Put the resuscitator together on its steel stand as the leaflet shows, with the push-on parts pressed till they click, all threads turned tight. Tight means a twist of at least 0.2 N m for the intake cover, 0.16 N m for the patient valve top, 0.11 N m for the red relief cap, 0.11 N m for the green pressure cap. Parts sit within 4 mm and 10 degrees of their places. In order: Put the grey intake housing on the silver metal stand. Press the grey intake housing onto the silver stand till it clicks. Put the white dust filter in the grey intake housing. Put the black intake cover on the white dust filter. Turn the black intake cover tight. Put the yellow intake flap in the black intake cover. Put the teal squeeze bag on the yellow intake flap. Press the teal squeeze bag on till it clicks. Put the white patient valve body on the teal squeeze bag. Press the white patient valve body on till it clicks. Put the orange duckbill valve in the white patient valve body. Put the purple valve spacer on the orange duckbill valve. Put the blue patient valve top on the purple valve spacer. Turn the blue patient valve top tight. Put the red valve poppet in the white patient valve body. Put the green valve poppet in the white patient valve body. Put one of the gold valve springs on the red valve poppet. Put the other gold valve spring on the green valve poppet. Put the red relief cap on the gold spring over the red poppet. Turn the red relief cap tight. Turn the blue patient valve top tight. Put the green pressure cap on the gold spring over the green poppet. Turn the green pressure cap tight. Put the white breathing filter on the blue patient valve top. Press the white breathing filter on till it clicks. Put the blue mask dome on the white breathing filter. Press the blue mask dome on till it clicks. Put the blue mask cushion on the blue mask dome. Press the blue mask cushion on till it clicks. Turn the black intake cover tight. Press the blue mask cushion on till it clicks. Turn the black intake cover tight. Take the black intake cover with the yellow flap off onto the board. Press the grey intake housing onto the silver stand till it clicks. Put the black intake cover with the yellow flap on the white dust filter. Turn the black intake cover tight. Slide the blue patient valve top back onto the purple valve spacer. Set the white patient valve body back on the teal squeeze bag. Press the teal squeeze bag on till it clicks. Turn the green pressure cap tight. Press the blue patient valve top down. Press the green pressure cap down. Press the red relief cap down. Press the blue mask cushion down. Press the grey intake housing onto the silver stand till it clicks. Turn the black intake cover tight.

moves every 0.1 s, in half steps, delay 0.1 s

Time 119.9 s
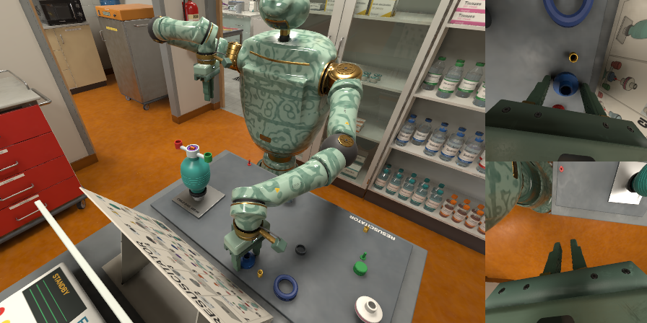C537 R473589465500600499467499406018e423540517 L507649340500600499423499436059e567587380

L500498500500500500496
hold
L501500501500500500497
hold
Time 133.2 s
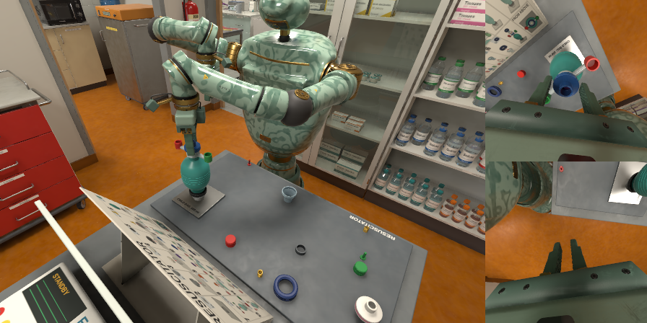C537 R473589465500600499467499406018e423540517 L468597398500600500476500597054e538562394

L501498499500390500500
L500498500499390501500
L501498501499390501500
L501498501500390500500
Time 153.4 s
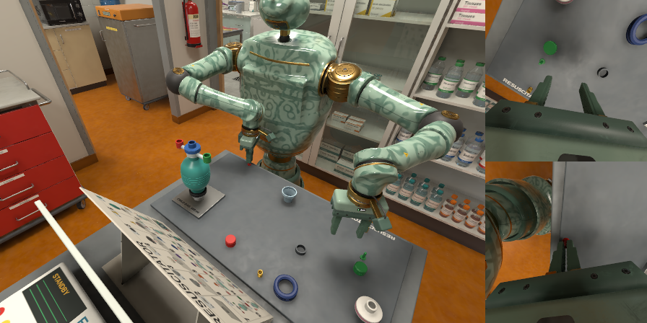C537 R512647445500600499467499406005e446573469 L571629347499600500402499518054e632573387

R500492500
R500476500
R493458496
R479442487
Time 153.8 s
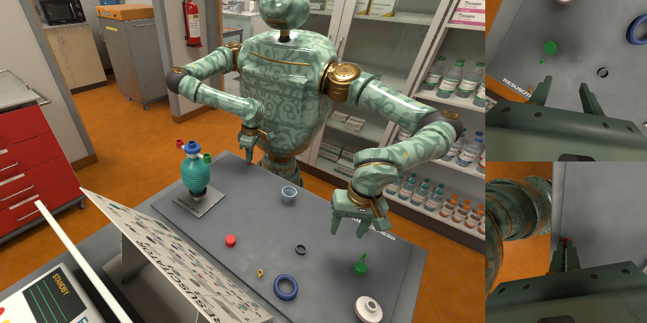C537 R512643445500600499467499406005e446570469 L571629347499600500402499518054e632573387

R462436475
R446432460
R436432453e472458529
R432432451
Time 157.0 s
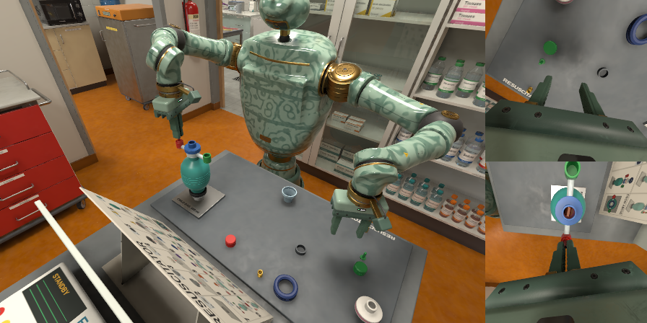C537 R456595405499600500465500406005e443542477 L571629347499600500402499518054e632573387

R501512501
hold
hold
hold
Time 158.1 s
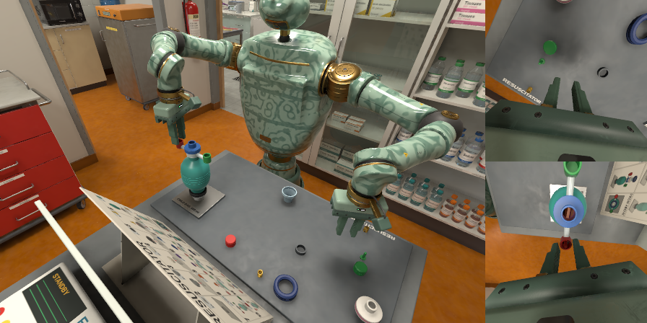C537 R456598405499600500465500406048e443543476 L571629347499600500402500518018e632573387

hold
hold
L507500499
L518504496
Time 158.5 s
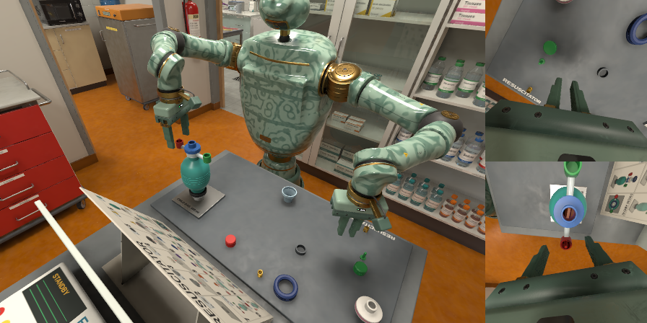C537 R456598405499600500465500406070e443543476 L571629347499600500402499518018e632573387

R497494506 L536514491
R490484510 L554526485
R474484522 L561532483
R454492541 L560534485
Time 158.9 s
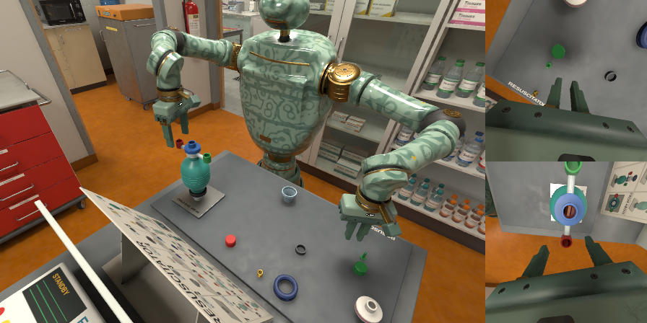C537 R454596406499600500465500406070e441541479 L579633345499600500402499518018e637573391

R433500558 L544530488
R422504566 L524526494
R416504571 L510520499
R417504570
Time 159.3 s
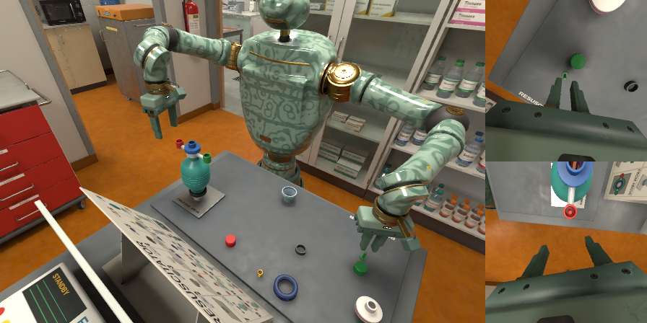C537 R440596418499600500465499406070e431541493 L587639342499600500402499518018e639572392

R419504568
R420504567
R429504562
R439504552500500500500
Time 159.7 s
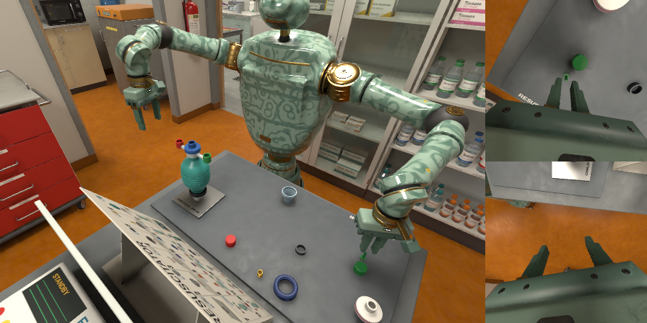C537 R423597433499600500465500406070e425542507 L587640342499600500402499518018e639572392

R455502540
R468500527
R483500516
R491500508
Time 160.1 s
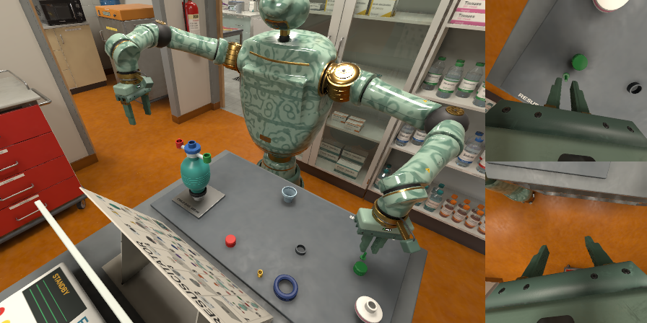C537 R415598440499600500466500406070e423543513 L587640342499600500402499518018e639572392

hold
hold
hold
L500512503
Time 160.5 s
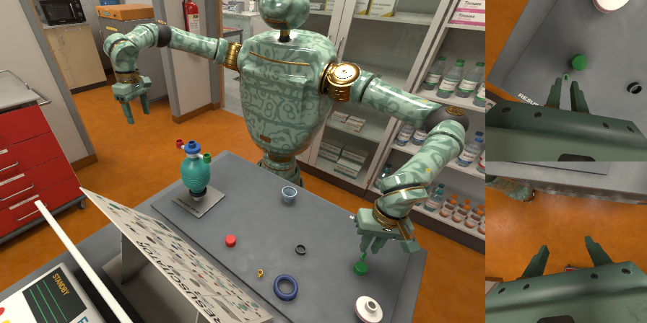C537 R414598441499600500465500406070e423543513 L587640342499600500402499518018e639572392

L500524503500502500500
L499528501
L500522500
hold
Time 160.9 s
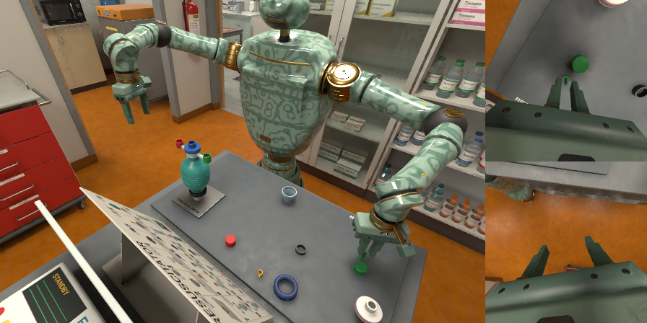C537 R414598441499600500465500406070e423543513 L587645342499600500402499518018e638574392

L501502501
hold
hold
L500500500500500500489
hold
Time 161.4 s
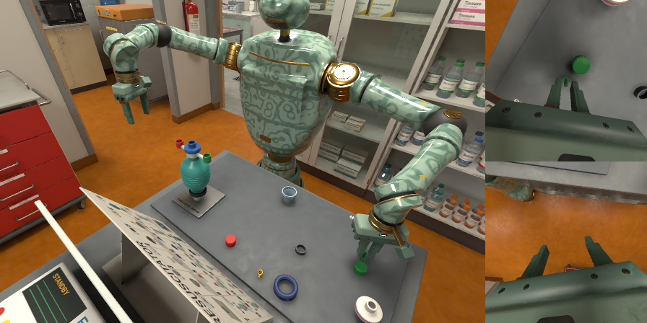C537 R414598441499600500465500406070e423543513 L587646342499600500402499518017e638574392

hold
hold
R497498503
R491496508
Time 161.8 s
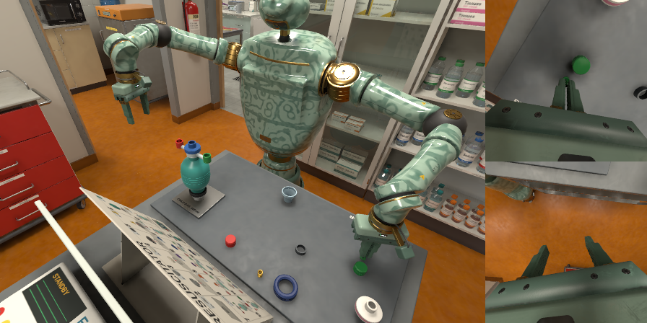C537 R414598441499600500465500406070e423543513 L587646342499600500402499518006e638574392

R488496511 L497492503
R487500512 L491478505
R490502510 L473466512500498500500
L448462521
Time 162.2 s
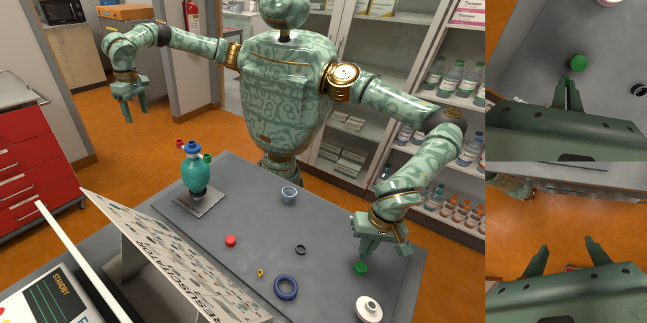C537 R411598443499600500465500406070e422543515 L585642344499600500402499518006e638573392

L428460529
L417454534
L411450537500498500500
L408448540
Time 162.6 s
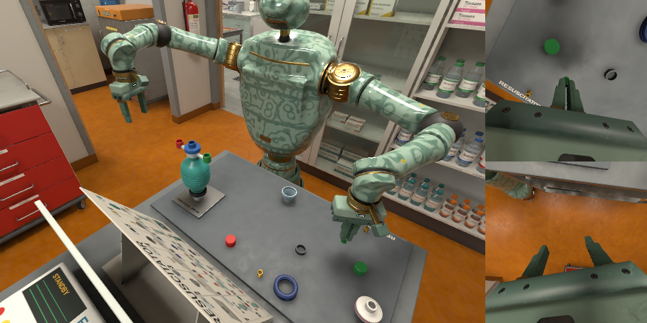C537 R411598443499600500465500406070e422543515 L568633350500600500401500517006e631575387

L407450538501498501500
L408450537
L408450537500498500500
L410450539500498500500
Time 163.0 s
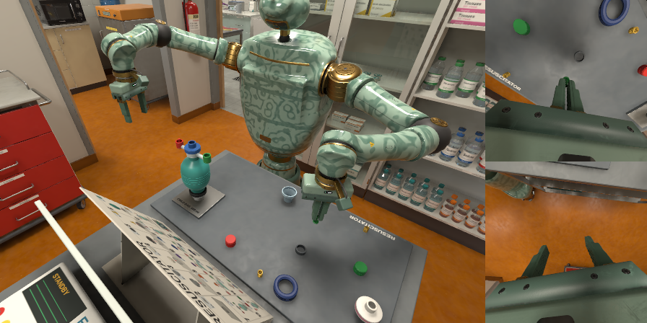C537 R411598443499600500465500406070e422543515 L549622359499600500401499516006e618575380

L410450539500498500500
L410448539
L410448539501498501500
L410448539501498501500
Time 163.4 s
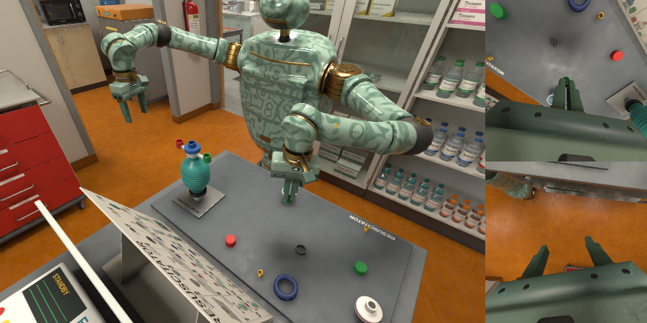C537 R411598443499600500465500406070e422543515 L530611367500600500401500515006e601571375

L410448539
L410450539500498500500
L410450539
L410448539
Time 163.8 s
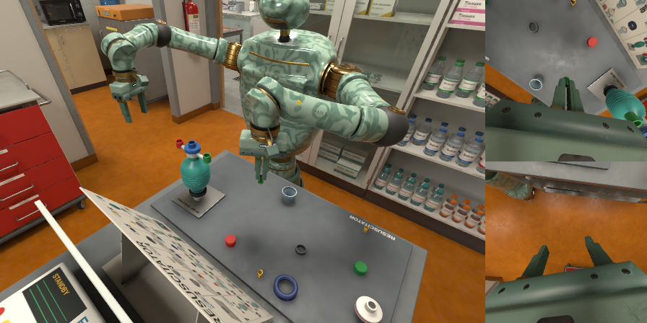C537 R411598443499600500465500406070e422543515 L511601375500600500401500513006e582563375

L410448539499498501500
L410448539
L411450537501498501500
L416452536501498501500
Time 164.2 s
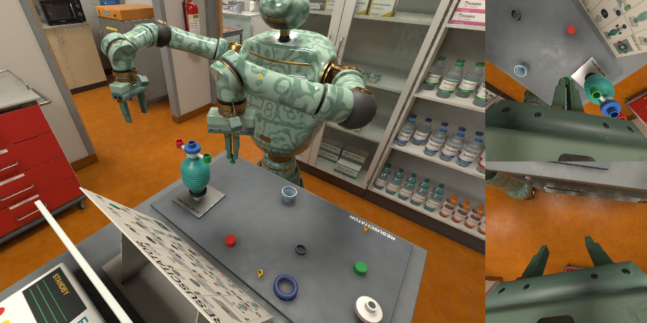C537 R411598443499600500465500406070e422543515 L493590383500600500401500512006e563554380

L424464533
L438488528
L461510517
L484522507
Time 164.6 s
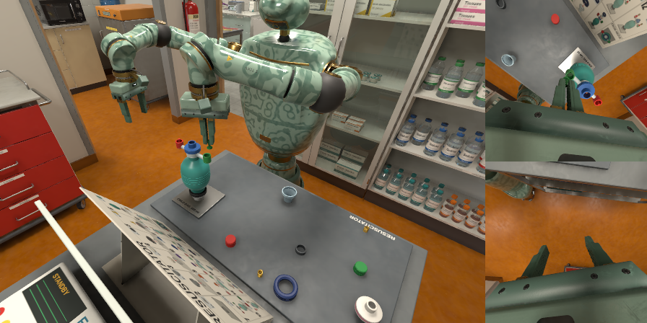C537 R411598443499600500465500406070e422543515 L480587389500600500401500511006e550550387

L497520500
hold
L501502501
hold
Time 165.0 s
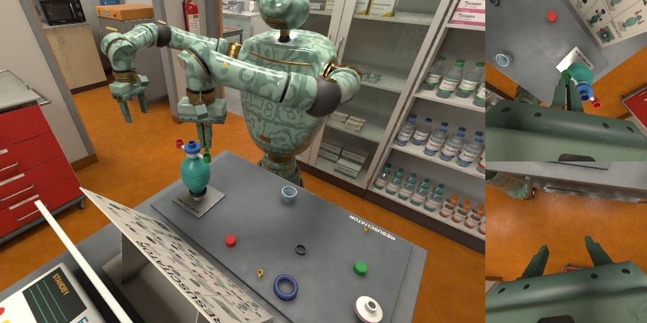C537 R411598443499600500465500406070e422543515 L479590389500600500401500511006e550552386

hold
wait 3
L500504497
L502510496499498501500
L500518497
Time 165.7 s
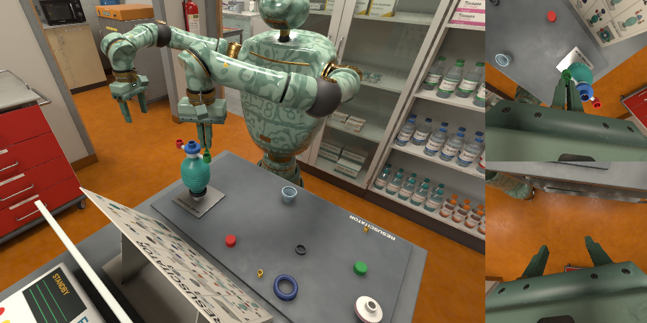C537 R411598443499600500465500406070e422543515 L479590388500600500401500511006e550553386

L500522500
L501524501
L501524501500500500497
L501514501
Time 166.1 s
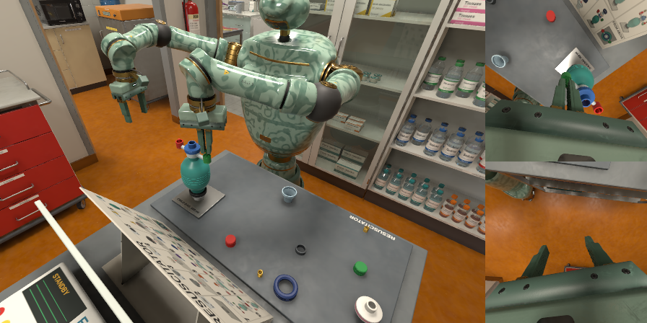C537 R411598443499600500465500406070e422543515 L479595388499600500401499511006e551557385

hold
L500498500500500500508
hold
hold
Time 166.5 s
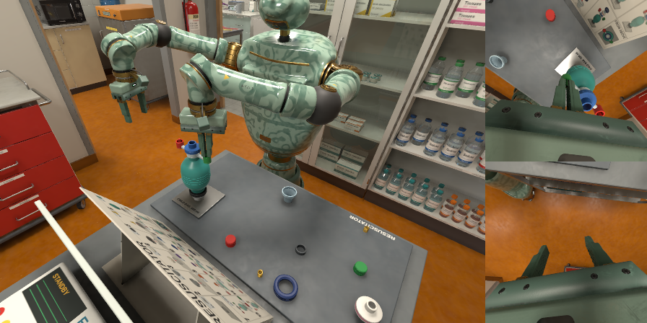C537 R411598443499600500465500406070e422543515 L479596388499600500401499511005e550557385

L501498501
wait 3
L501500501500500500519
hold
hold
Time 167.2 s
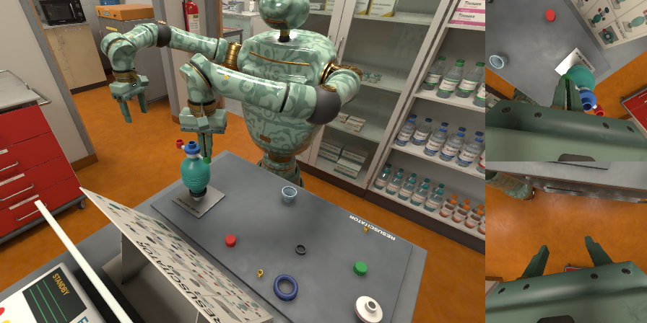C537 R411598443499600500465500406070e422543515 L479596388499600500401499511025e551557385

L500498500
hold
hold
L503490500
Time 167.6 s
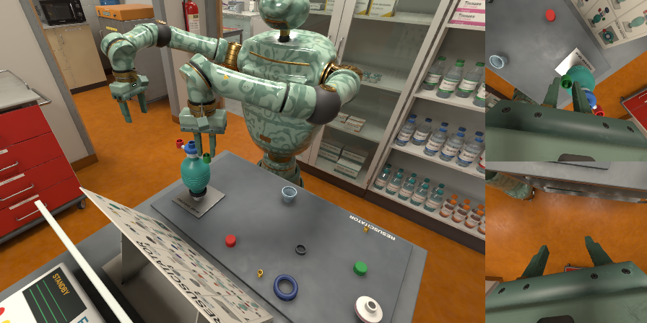C537 R411598443499600500465500406070e422543515 L479596388499600500401499511024e550557385

L503472500
L512472483
L528492457500498500500
L546518432500496500500
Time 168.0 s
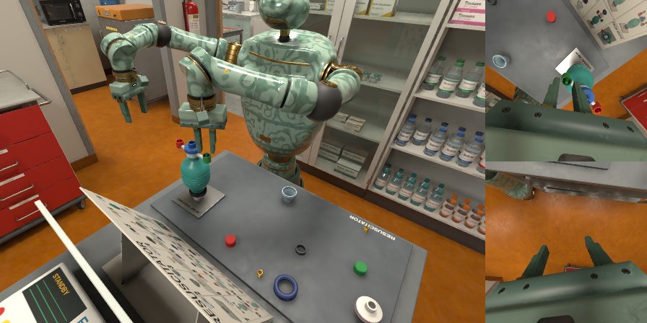C537 R411598443499600500465500406070e422543515 L480592386499600500401499511024e553555384

L553538419500496500500
L558550415500496500500
L556552417499496499500
L556552417499496499500
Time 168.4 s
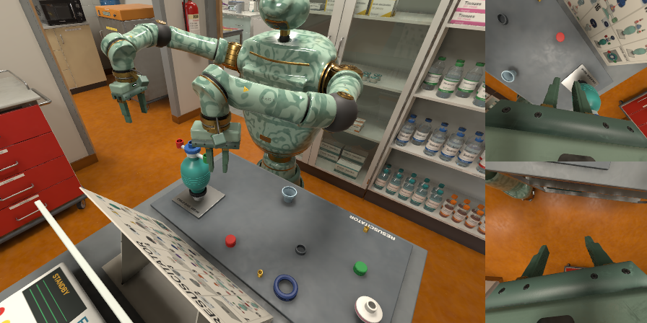C537 R411598443499600500465500406070e422543515 L491601369499600500400499507024e563563379

L556552414
L559554414500496500500
L558552415
L555554418497496500500
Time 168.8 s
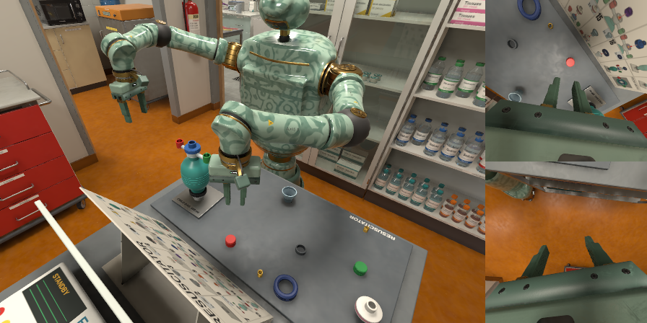C537 R411598443499600500465500406070e422543515 L502612351500600501400500505024e570571377

L553556419497496500500
L549564426500496500500
L541576439500496500500
L528582460497496500500
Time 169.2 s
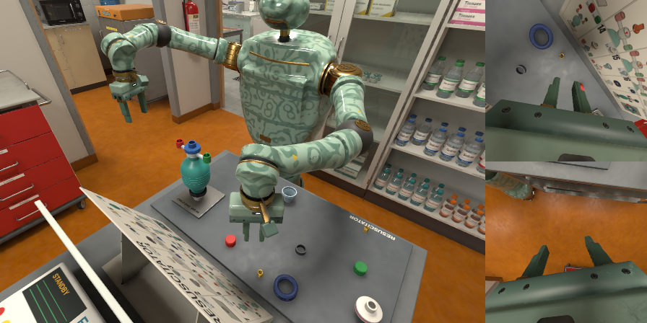C537 R411598443499600500465500406070e422543515 L513625334500600501400500502024e571577377

L513578479497496500500
L503562492
L499544499
L499526501
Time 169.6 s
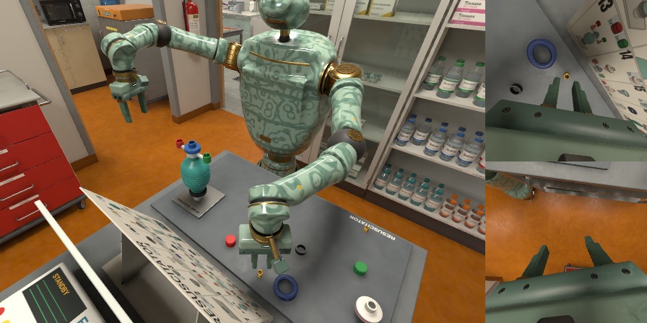C537 R411598443499600500465500406070e422543515 L515640330500600500400500500024e569583379

hold
hold
hold
hold
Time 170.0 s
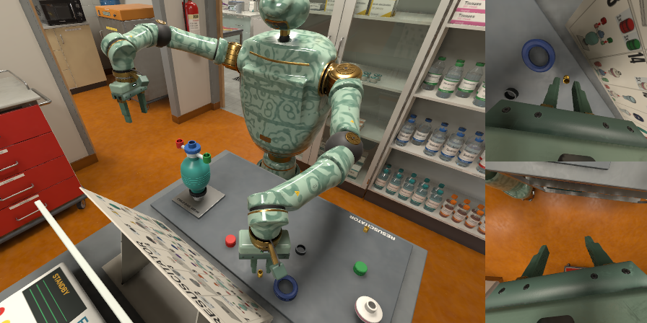C537 R411598443499600500465500406070e422543515 L515642330500600500400500500024e569584379

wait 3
L500510503
L497522503
L499524501
L500518500
L501510501
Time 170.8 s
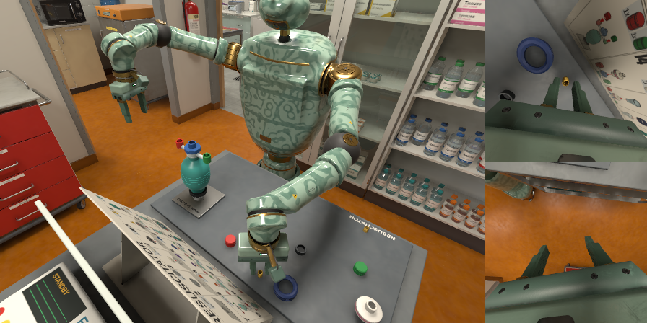C537 R411598443499600500465500406070e422543515 L515646330500600500400500500024e568586380

hold
hold
hold
L501498501501500501485
hold
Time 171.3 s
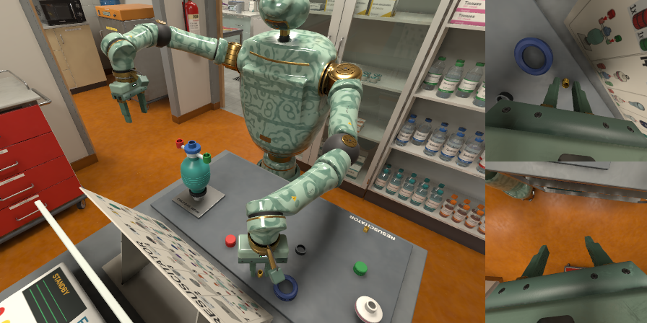C537 R411598443499600500465500406070e422543515 L515647330500600500400500500024e568586380

hold
L500500500
hold
hold
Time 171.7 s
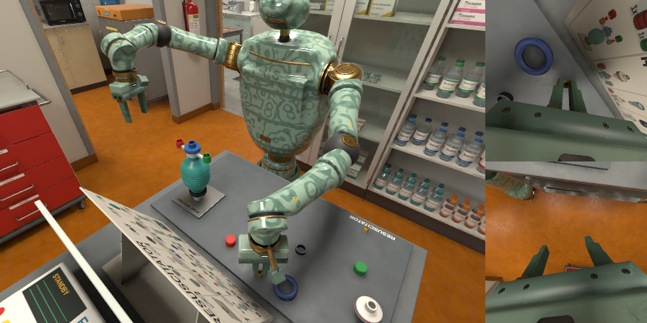C537 R411598443499600500465500406070e422543515 L515647330499600500400499500012e568586380

L500490500
L500474500
L501450501
L501428501
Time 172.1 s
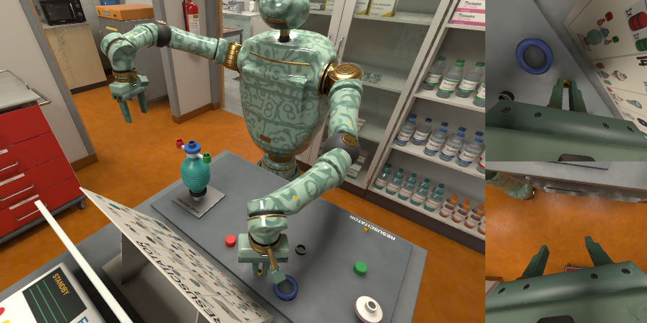C537 R411598443499600500465500406070e422543515 L515644330499600500400499500012e569584379

L500408503
L496396507e507448490
L487396518e503446492
L474402533500500500500e496452496
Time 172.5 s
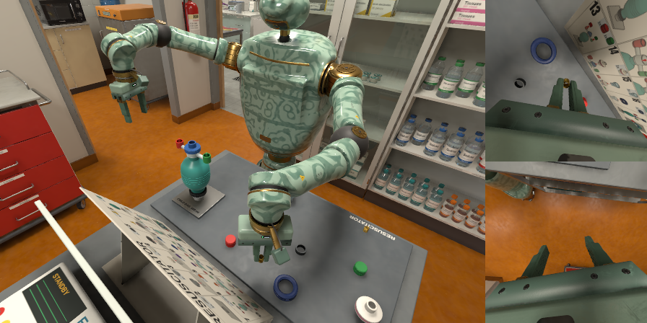C537 R411598443499600500465500406070e422543515 L514624331499600500400499500012e571575377

L459418550e487460501
L446434568500502500500
L440448579
L437456582
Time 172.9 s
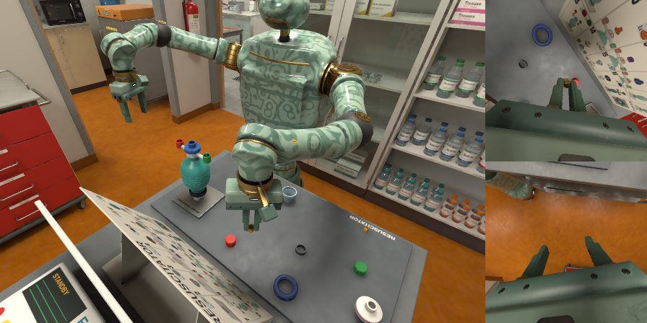C537 R411598443499600500465500406070e422543515 L505609343499600499400499501012e568568377

L434460582
L434460582
L435458583
L437458582
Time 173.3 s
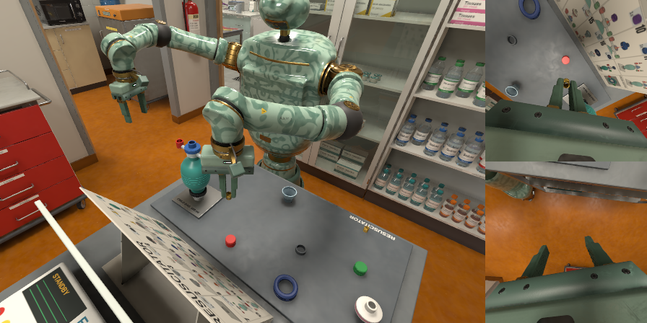C537 R411598443499600500465500406070e422543515 L492600360499600499400499501012e559562380

L437460582
L437460582500502500500
L435460583
L435458583
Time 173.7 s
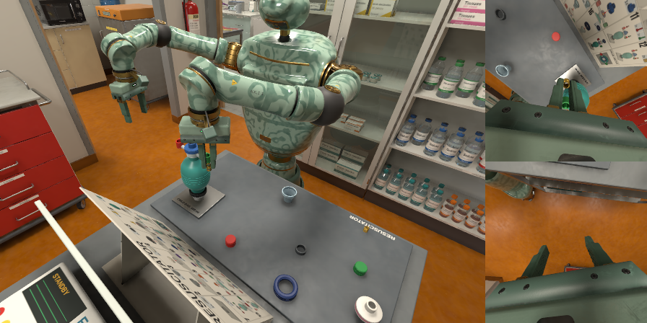C537 R411598443499600500465500406070e422543515 L479592377500600499400500502012e547554387

L437458582
L437458582
L437464582501502501500
L437472582
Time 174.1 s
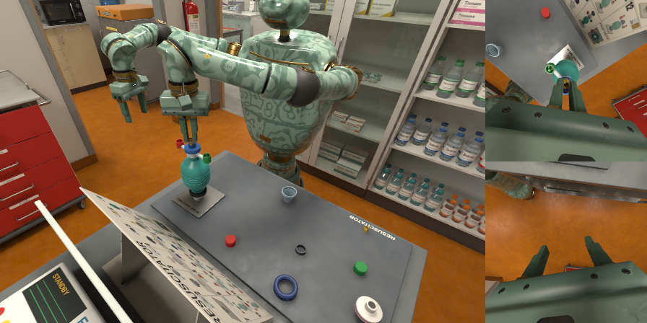C537 R411598443499600500465500406070e422543515 L466584394500600500400500502012e534548400

L450496567
L468524544500500500500
L484542521
L494540505
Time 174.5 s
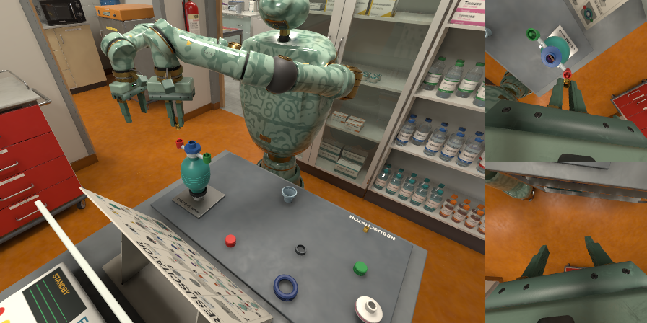C537 R411598443499600500465500406070e422543515 L456585406500600500400500502012e527549409

L501526501
L503510500
hold
hold
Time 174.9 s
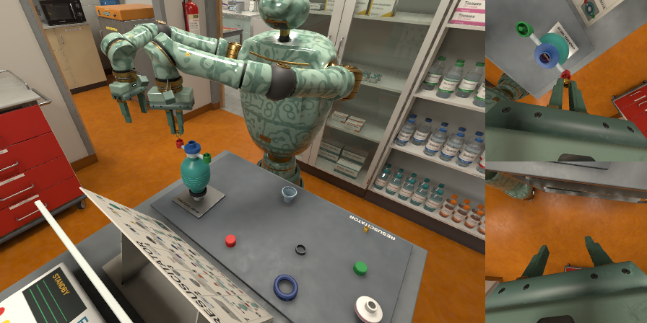C537 R411598443499600500465500406070e422543515 L456590406500600500400500502012e527551407

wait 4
L501504501
L503510500
L503518500501500501500
L501522501
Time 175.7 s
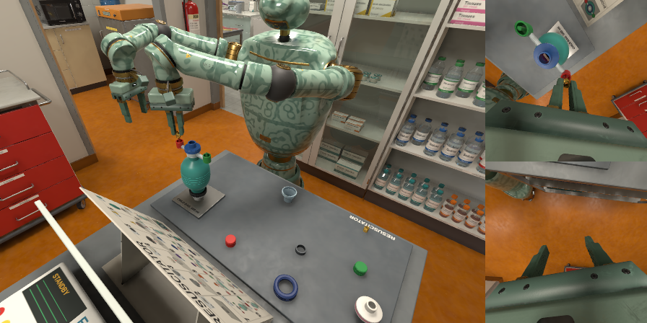C537 R411598443499600500465500406070e422543515 L456591406500600500400500502012e528553406

L501524501
L501522501
hold
L501504501
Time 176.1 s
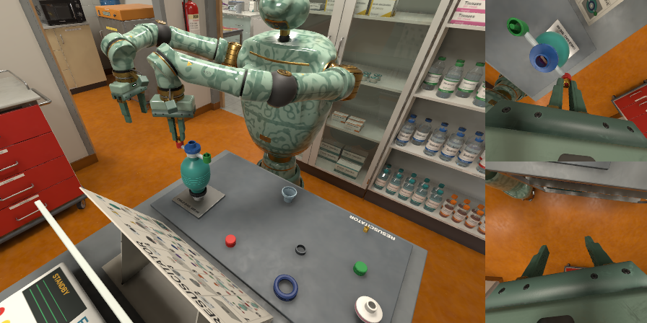C537 R411598443499600500465500406070e422543515 L456596407499600501400499502012e528556405

hold
hold
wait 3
L500498500500500500512
hold
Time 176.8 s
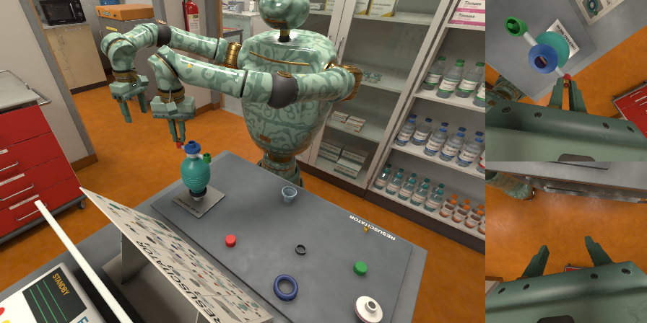C537 R411598443499600500465500406070e422543515 L456596407499600501400499502025e528556405

hold
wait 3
L501490501
L501474501
L510454499501502501500
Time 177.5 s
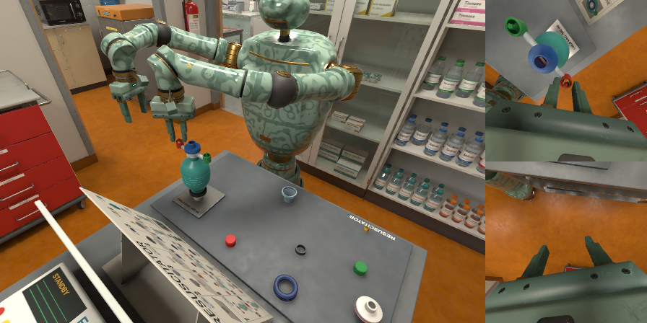C537 R411598443499600500465500406070e422543515 L456595407499600501400499502024e528554405

L523436495503504500500
L546442487506506500500
L576474478507506499500
L598506473507506499500
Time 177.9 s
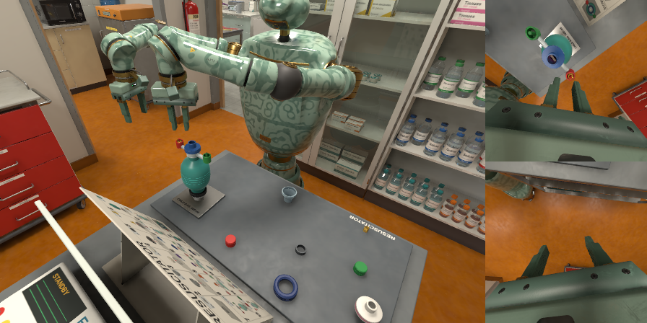C537 R411598443499600500465500406070e422543515 L463584405499600503400499506024e536549398

L608526469507506499500
L607534470507506499500
L605538472509506497500
L604538473509506497500
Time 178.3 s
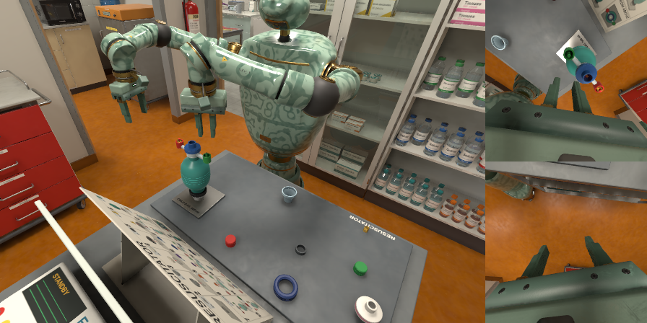C537 R411598443499600500465500406070e422543515 L484589398499600508400498510024e557555382

L604536473509506497500
L605536472509508497500
L605536472507508496500
L605538472506506497500
